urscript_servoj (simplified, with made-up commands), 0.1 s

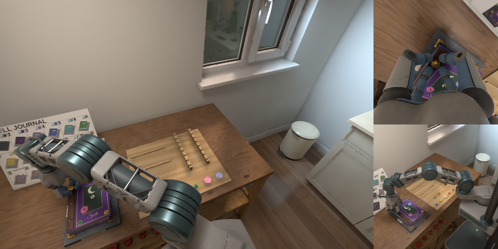R joints -39 -11 59 57 0 64 148, 523 498 80, 0 0 -100, -15 -99 0, 28, tips 0 -23 157, 23 0 157, 0 23 158, -24 0 158. Torso joints 577. Base. Camera 18 136 794, 69 -24 -69, -33 -94 0
servoj([-0.6823, -0.1850, 1.0282, 0.9906, 0.0027, 1.1240, 2.5859])
rq_move(211)
set_thumb([0.000, -0.023, 0.157])
set_index([0.023, 0.000, 0.157])
set_middle([0.000, 0.023, 0.158])
set_ring([-0.024, 0.000, 0.158])
set_torso([0.577])
set_base([0.000, 0.000, 0.0000])

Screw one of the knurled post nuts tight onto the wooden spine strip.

servoj([-0.5988, -0.2958, 1.0434, 0.9549, 0.0044, 1.1440, 2.1321])
set_middle([0.000, 0.024, 0.158])
set_base([0.000, 0.000, 0.0002])
